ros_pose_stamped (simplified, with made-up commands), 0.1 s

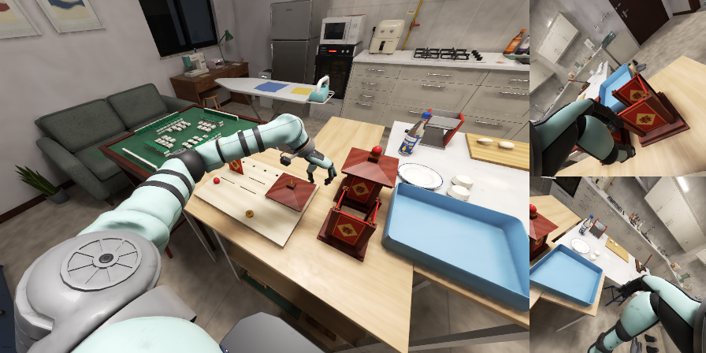R 378 -322 428, -1 0 -100, 92 -40 -1, 81, tips 13 -10 103, 18 89 104, 3 90 105. L 546 136 199, 2 -6 -100, -32 94 -7, 31, tips 12 -17 105, 17 -60 106, 3 -61 105. Base. Head 33 38. Camera 122 46 611, 59 43 -68, 54 -84 -6
right_pose: {position: {x: 0.3784, y: -0.3222, z: 0.4275}, orientation: {x: -0.837, y: -0.547, z: 0.002, w: 0.002}}
right_gripper: {position: 0.0806}
right_thumb: {thumb_x: 0.0126, thumb_y: -0.0103, thumb_z: 0.1033}
right_index: {index_x: 0.0178, index_y: 0.0890, index_z: 0.1043}
right_middle: {middle_x: 0.0034, middle_y: 0.0896, middle_z: 0.1053}
left_pose: {position: {x: 0.5463, y: 0.1363, z: 0.1988}, orientation: {x: -0.165, y: 0.986, z: -0.033, w: 0.005}}
left_gripper: {position: 0.0308}
left_thumb: {thumb_x: 0.0124, thumb_y: -0.0170, thumb_z: 0.1047}
left_index: {index_x: 0.0173, index_y: -0.0600, index_z: 0.1056}
left_middle: {middle_x: 0.0031, middle_y: -0.0607, middle_z: 0.1052}
base: {forward: 0.0000, left: 0.0000, turn_left: 0.000}
head: {pan: 0.573, tilt: 0.663}

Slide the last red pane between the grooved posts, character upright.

right_pose: {position: {x: 0.3785, y: -0.3220, z: 0.4274}, orientation: {x: -0.837, y: -0.547, z: 0.002, w: 0.002}}
left_pose: {position: {x: 0.5518, y: 0.1889, z: 0.2053}, orientation: {x: -0.242, y: 0.970, z: -0.032, w: 0.007}}
left_gripper: {position: 0.0306}
left_thumb: {thumb_x: 0.0124, thumb_y: -0.0175, thumb_z: 0.1047}
left_index: {index_x: 0.0172, index_y: -0.0610, index_z: 0.1057}
left_middle: {middle_x: 0.0032, middle_y: -0.0611, middle_z: 0.1052}
base: {forward: 0.0000, left: -0.0001, turn_left: 0.000}
head: {pan: 0.571, tilt: 0.661}
